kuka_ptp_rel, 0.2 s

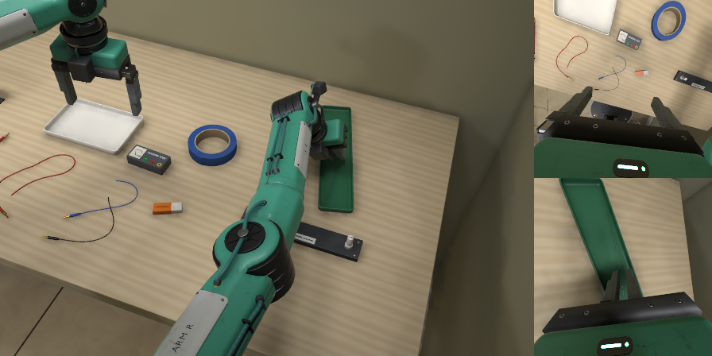R joints 90 18 -109 23 75 -64 12, 907 -443 36, 37 -46 -81, -7 -88 47, 13. L joints 115 -1 -103 47 117 -98 47, 703 -28 274, 0 0 -100, 0 -100 0, 110. Torso joints 498. Camera 76 -438 878, 65 12 -75, 21 -98 3

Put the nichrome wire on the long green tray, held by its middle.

R: PTP_REL {A1 5.00, A2 3.30, A3 -4.74, A4 8.36, A5 2.44, A6 -2.08, A7 3.62}
R: GRIP(40.0)
L: PTP_REL {A1 0.08, A2 -0.04, A3 0.03, A4 -0.08, A5 0.03, A6 -0.09, A7 -0.02}
SET_torso({t1 -0.9})
